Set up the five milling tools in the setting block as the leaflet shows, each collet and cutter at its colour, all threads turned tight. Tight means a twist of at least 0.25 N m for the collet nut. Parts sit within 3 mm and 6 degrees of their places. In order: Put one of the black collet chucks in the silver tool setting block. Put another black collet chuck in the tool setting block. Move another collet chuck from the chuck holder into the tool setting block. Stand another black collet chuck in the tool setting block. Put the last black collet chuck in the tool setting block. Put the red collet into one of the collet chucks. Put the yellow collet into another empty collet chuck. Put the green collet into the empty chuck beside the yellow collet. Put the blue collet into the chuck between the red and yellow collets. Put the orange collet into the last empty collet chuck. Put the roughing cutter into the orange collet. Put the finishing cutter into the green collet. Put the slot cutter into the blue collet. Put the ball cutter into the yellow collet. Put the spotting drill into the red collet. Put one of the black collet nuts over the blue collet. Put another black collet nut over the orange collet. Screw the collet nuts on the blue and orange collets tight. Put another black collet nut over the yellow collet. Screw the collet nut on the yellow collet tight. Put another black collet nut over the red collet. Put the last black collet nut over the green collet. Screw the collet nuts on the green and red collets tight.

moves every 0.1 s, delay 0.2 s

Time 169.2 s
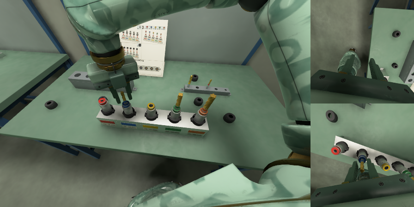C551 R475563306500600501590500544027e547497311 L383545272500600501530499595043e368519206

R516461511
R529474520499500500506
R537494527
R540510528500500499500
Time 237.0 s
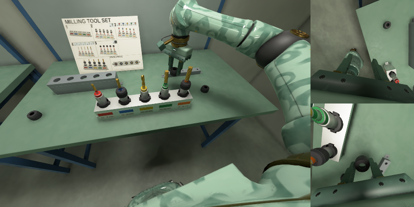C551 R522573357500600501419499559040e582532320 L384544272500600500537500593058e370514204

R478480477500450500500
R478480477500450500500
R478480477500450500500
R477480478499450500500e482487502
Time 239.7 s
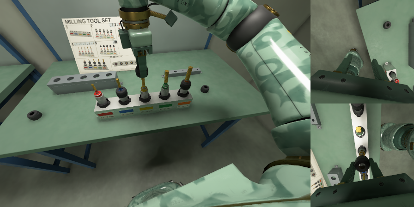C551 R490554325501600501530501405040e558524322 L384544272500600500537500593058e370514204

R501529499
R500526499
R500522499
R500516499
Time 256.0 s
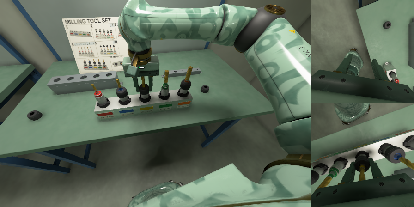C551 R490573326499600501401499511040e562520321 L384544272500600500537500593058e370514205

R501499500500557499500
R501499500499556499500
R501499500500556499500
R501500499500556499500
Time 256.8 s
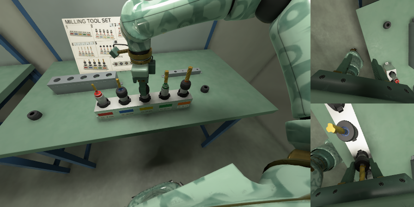C551 R490573326499600501522499598040e560502315 L384544272500600500537500593058e370514204

R501500499500557500500e495488493
R501500499500557499500e498497498
R501499500499556499500e500503502
R501499500499552500500e501503502
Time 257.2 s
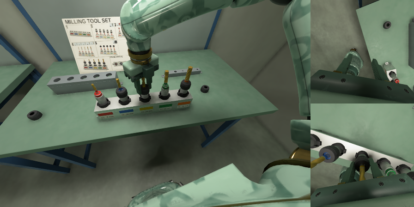C551 R490573326500600501587499549040e558497312 L384544272500600500537500593058e370514204

R501499499500534500500
hold
hold
hold
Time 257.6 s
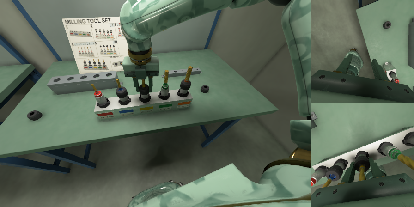C551 R490573326500600501600500501040e558497312 L384544272500600500537500593058e370514204

R501499500500500500514
hold
hold
R500500499
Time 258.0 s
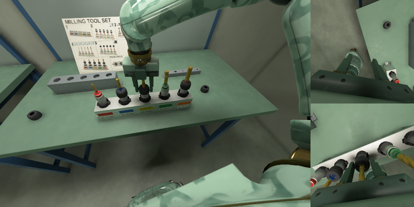C551 R490573326500600501600500501054e558497312 L384544272500600500537500593058e370514204

R500500499499496500500
R500500499499477500500
R500500500500456500500
R500499500500445500500
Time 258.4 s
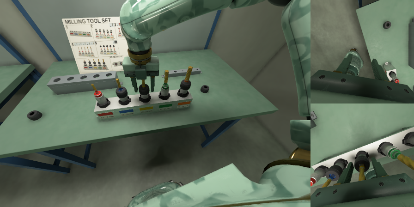C551 R490573326500600500599500515054e558499313 L384544272500600500537500593058e370514205

R500499499500443500500
R500500499500444500500
R501500500500444501500
R501500500500443500500
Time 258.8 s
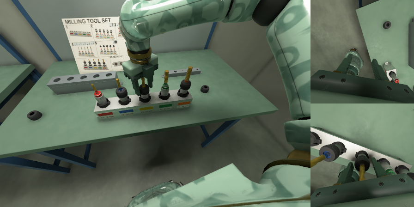C551 R490573326500600501557499582054e561508318 L384544272500600500537500593058e370514204

R500500499500444500500
R500500499500444500500
R500500499500444500500
R500500499500443500500
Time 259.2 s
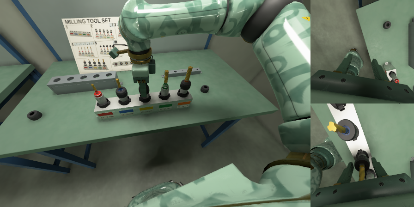C551 R490573326500600500477499597054e562517321 L384544272500600500537500593058e370514204

R500500499500444500500
R500500500500444500500
R500500500500444500500
R500500499500443501500
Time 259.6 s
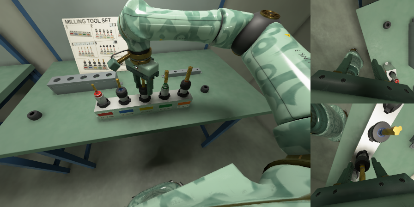C551 R490573326500600501413500549054e562526323 L384544272500600500537500593058e370514204

R500499499500443501500
R501499499500444500500
R500500499500444500500
R500500500500444500500
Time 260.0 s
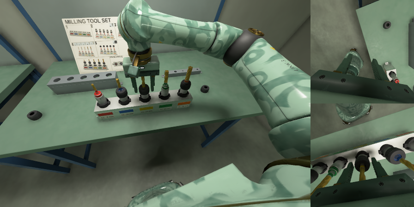C551 R490573326500600500405500468054e560535323 L384544272500600500537500593058e370514204

R501500500500444500500
R501500499500444500500e498508500
R500500499500443501500e500501500
R500499500500443501500e500499500
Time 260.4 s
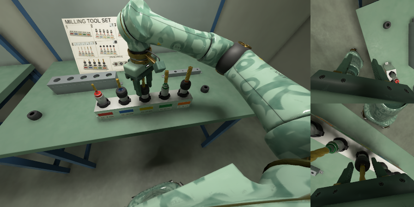C551 R490573326500600500460500408054e559541323 L384544272500600500537500593058e370514204

R500499500500447500500
R500500499500467500500
R500500499500488500500
hold
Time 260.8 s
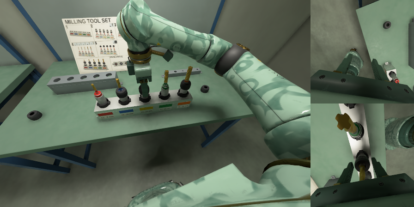C551 R490573326500600500529500404054e558543323 L384544272500600500537500593058e370514204

hold
R500500500500501500460
R500500500500500500460
R501499499500500500460
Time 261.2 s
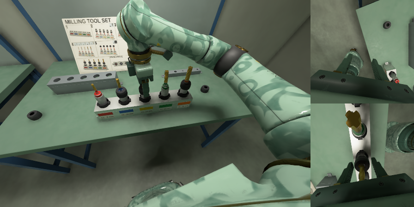C551 R490573326500600501530501405042e558543323 L384544272500600500537500593058e370514204

R501499499500500500490
R501499499500500500490
R500499499500500500490 L501499499
R500499499500504500500
R501499499500522500500
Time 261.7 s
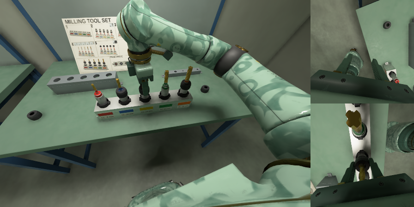C551 R490573326500600501531501405040e558543323 L384544272500600500537500593058e370514204

R501500499500541500500
R501500499500551500500
R501500499500554499500
R501500499500554499500
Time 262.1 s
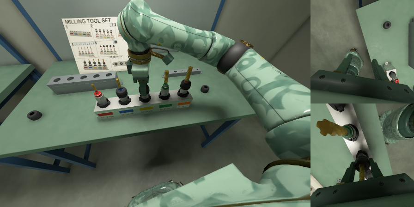C551 R490573326499600501482501402040e560537323 L384544272500600500537500593058e370514204

R501500499500553499500
R501500499500553499500
R501500499500554499500
R501500499500554499500
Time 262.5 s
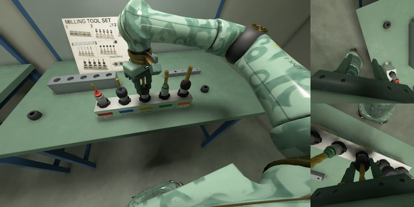C551 R490573326499600501418500443040e562528323 L384544272500600500537500593058e370514204

R501500499500553499500
R501500499499553499500
R501500499499553499500
R501500499500553499500
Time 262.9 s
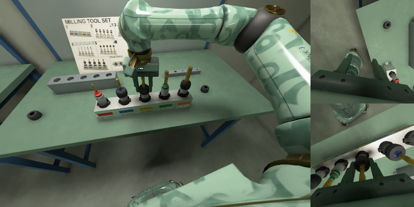C551 R490573326499600501402499519040e562520321 L384544272500600500537500593058e370514205

R501500500500553499500
R501500500500553499500
R501500500500552499500
R501500500500552499500
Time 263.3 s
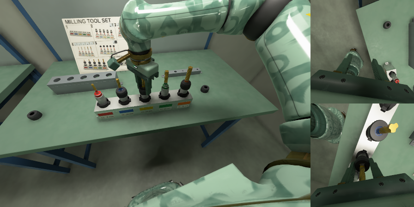C551 R490573326499600501444499583040e562512319 L384544272500600500537500593058e370514205

R501500500500553499500
R501500500500553500500
R501500500500553500500
R501500500500553500500
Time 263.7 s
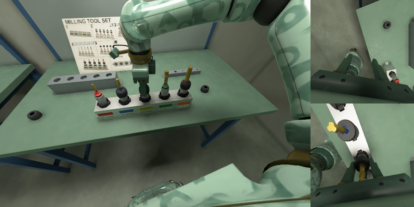C551 R490574326500600501518499598040e560504316 L384544272500600500537500593058e370514205

R501500500500553499500e494484491
R501500500499553499500e496493496
R501500500500550500500e497495497
R500499500500533500500
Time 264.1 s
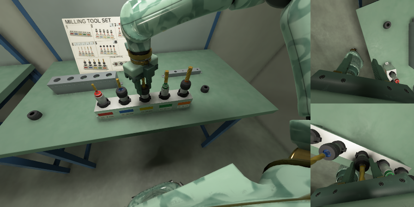C551 R490574326500600500581500559040e558498313 L384544272500600500537500593058e370514205

R500499500501513500500
hold
hold
hold
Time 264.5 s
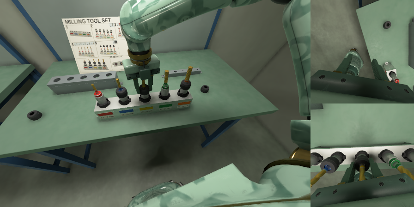C551 R490574325500600501594500534040e557497312 L384544272500600500537500593058e370514204

R500499501500520500500e501503502
R500499500500535500500e502505503
R501500500500528500500
R501500500
hold
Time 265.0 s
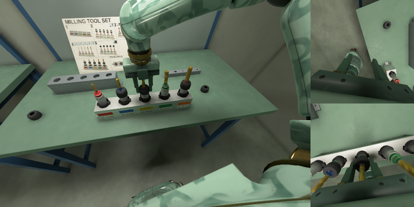C551 R490573325500600500600500505040e558498312 L384544272500600500537500593058e370514204

hold
hold
R501500500500500500518
hold
hold
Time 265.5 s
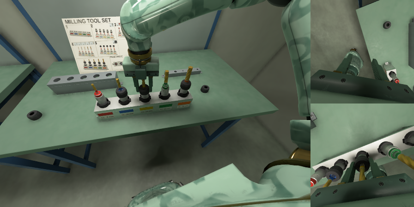C551 R490573326500600500600500502041e558498312 L384544272500600500537500593058e370514204

hold
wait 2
R500489499 L497507506500497500504
R500476499 L493516513500493500500
R499462500 L488526521500489500500
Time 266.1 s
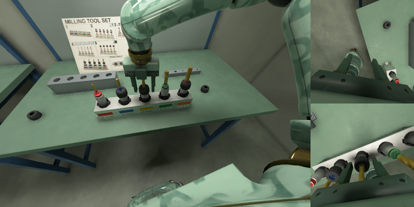C551 R490573326500600500600500502058e558497312 L384544272500600500537500593060e369514205

R500452500e505486491 L485534528500486500500
R506448502500498500500e510490493 L483538532500484501500
R515453506500494500500 L483539533501483501500
R528469511500488499500 L483539533501483501500
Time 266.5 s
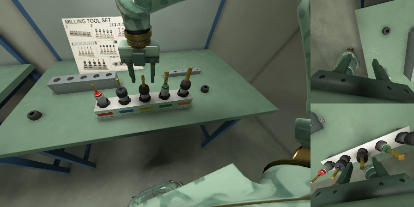C551 R490556326499600501600501502058e561492309 L379557282501600499520500598062e369517213

R539486514500484499504 L483539533501483500500
R545498517500482500500 L483540533501483500500
R545502517500481500500 L483539533501483501500
R544502517500481499500 L482539532501484501500
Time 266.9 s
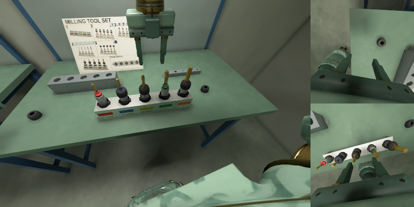C551 R503545331500600501598500520062e574493308 L372573296501600499495501600062e370522226

R544502517500482499500 L483537531501485501500
R545503516500482499500 L486530525501487501500
R546504516500481499500 L491521518501491501500
R545503516500481500500 L495510509501495501500
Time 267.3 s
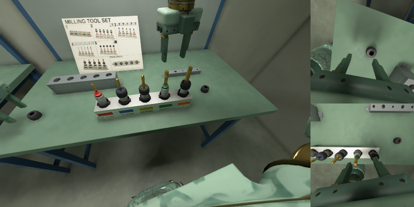C551 R521546338499600501589500546062e589500307 L365589310501600499473501596062e374528239

R544503516500481500500
R545503517500482499500
R545503517500482499500 L500499500
R544504517500482499500
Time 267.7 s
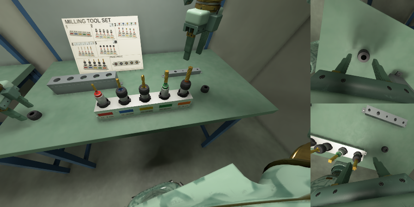C551 R540547345499600501573500569062e601508305 L363593313500600499467501594062e375530242

R544506516500481499500
R543514516500482499500
R541524515500483500500
R533536512500487500500
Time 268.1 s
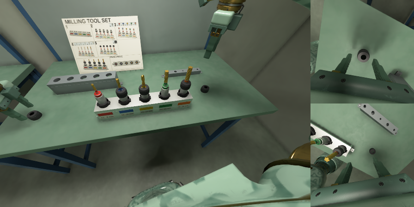C551 R559549352499600501552500586062e609516302 L363593313500600500467500594062e375530242

R523546508501491499500
R512552503501495499500
R504553500
R501553499
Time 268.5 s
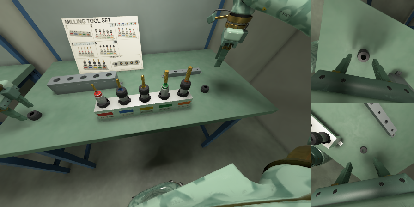C551 R571566357500600500536500593062e614527300 L363593313500600500467500594062e375530242

R500551499
R500542499
R500529499
R500515499
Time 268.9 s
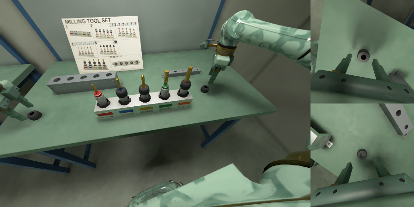C551 R572588357500600500535500594062e615535299 L363593313500600500467500594062e375530242

hold
hold
hold
hold
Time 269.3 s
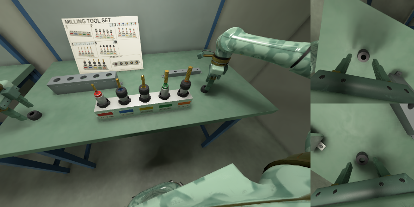C551 R572594357500600501535499594062e616536299 L363593313500600500467500594062e375530242

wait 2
R499507500 L500508501
R499515500 L499516502
R499519500 L499520502
R499517500 L500518501501500500500
R500510499 L501511500
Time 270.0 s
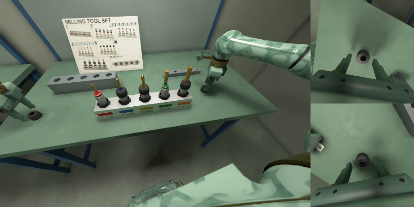C551 R571598357500600501535499594062e615538299 L362598314500600500467500594062e375533243

L500504500
hold
hold
R500500500500500500460 L500499499500500500460
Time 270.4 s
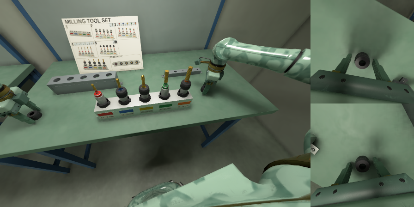C551 R571602357500600501535499594062e615539300 L362602315500600500467500594062e375535244

R500500500500500500460 L500499499500500500460
R500499500500500500460 L500499499500500500460
R500499499500500500490 L501499500500500500490
R500499499500500500490 L501499500500500500490
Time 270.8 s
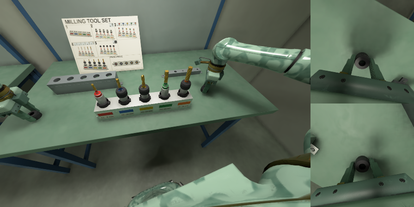C551 R571602357500600501535499594040e615539300 L362602314500600500467500594040e375534244

R500499499500500500490 L500499499500500500490
R501499500 L500499499
hold
hold
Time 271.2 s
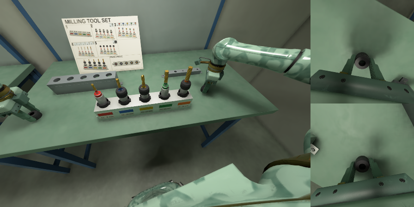C551 R571602357500600500535500594040e615539300 L362602314500600500467500594040e375534244

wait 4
R500488499 L501489500500498500500
R500475499 L505478500500493500500
R500459500e502484497 L517471500500478500500
R500449500 L529471501500462500500
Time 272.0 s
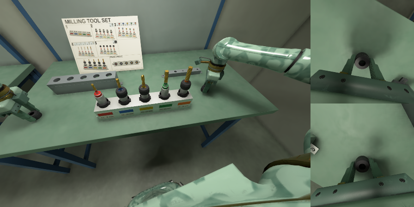C551 R571599357500600501535499594040e616537299 L363599315500600500465500594040e375532243

R500443500 L536473502500453500500
R499443500500499500500 L538477501500450500500
R497442499500495500500 L539478501500449500500
R493443496500488500500 L539478501500449499500
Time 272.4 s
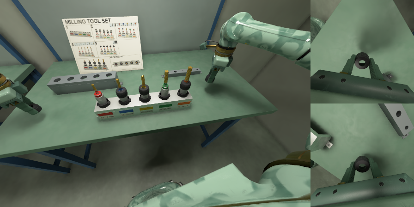C551 R571578357500600501535499594040e615530299 L375588315500600500420500560040e375528242

R484450493499473500500 L539478502500449499500
R476459489499458499500 L538478502499449500500
R472470487500450500500 L538478502499448500500
R471480486500448500500 L538478502500448500500
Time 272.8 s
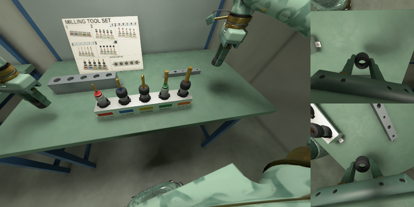C551 R566556355499600501507499600040e610522302 L392579316500600500401500490040e377525245

R471489485500447500500e488495508 L539478501500449500500
R470493485500447500500e488493507 L539478501500449499500
R470495485500447501500e488493507 L539478502500449499500
R470496485500447501500e487495508 L538478502500449500500
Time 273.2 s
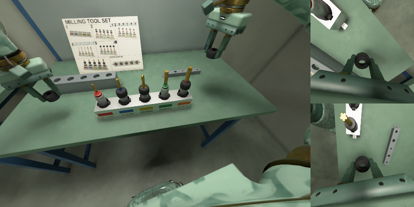C551 R554549349500600501436499576040e605519305 L408570316500600500435500424040e380523250

R471496485500447500500e486495508 L539478501500448500500
R471496486500447500500e485494508 L539479501500448500500e516499519
R471496486500447500500e484494508 L538479502500449499500e519500522
R471496486499447501500e484496508 L538479502499449499500
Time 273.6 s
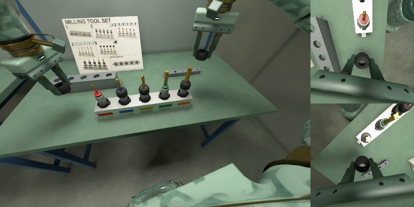C551 R541547343500600501400500508040e599517309 L424561317500600501505501400040e387522258

R471496485499447501500e481496509 L538478501500449500500
R471496485500447501500e480497509 L536481501500452500500
R471496485500447501500e481497508 L527493501500464500500
R470497486500447500500e478496508 L516505500500478500500
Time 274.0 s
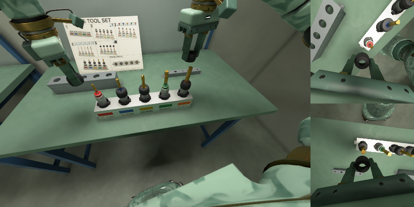C551 R529546337500600500424500435040e591515313 L441552318500600500572500430040e396520266

R470497486500447500500e477495507 L507507499500490499500
R472499485500450501500e479500508 L502503499500497499500
R480505489500462501500e483509508
R488512493500476501500
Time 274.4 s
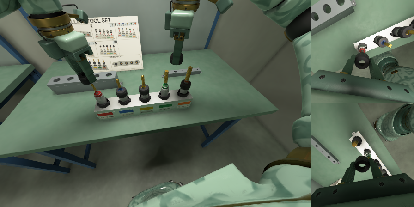C551 R516545332501600501491501400040e582513316 L447553318501600500589499454040e398523269

R495510496500489500500
R498504498500496500500
L500499499
hold
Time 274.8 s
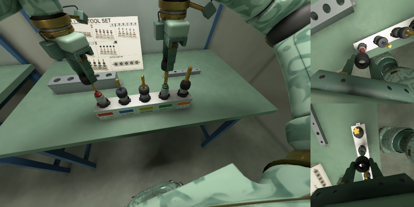C551 R511549329500600501522501403040e579518318 L447554318501600500589499453040e398523269

hold
hold
hold
R501508499 L501508500
R502518499 L501517500501500501500
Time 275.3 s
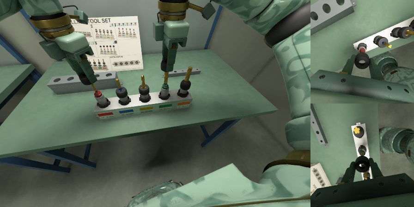C551 R511549329500600501523501403040e579518318 L447553318501600500588499453040e398523269

R502522499 L501525500
R501519499 L501527500
R500519498 L501527499
R500522499 L500525499
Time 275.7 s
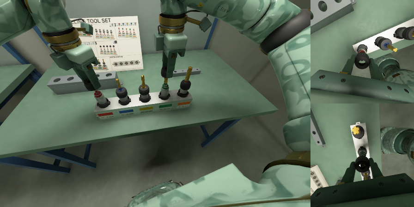C551 R512557329500600501523501403040e580524319 L447563318500600501589501453040e397529269

R500527499 L500520499
R500529499 L500515499
R501524499 L500507499
R501516499
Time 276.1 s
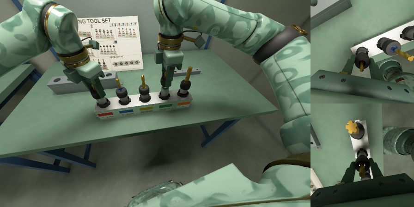C551 R511569329500600501523501403040e581533320 L447572318500600501588501453040e396536269

R500508499
hold
hold
R501502498500523500500 L501501499499523500500
R501502498500547500500 L501501499499546500500
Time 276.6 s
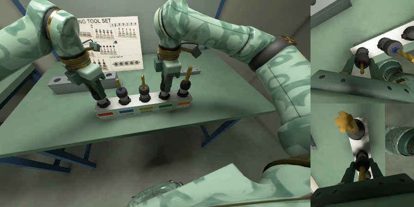C551 R511573330499600501523501403040e581536320 L447573319500600501589501453040e396536269

R501502498499556500500 L501501498500556500500
R500502498499557500500 L500501498500557501500
R500502498499557499500 L500501498500557501500
R500502498499558499500 L500501499499557501500
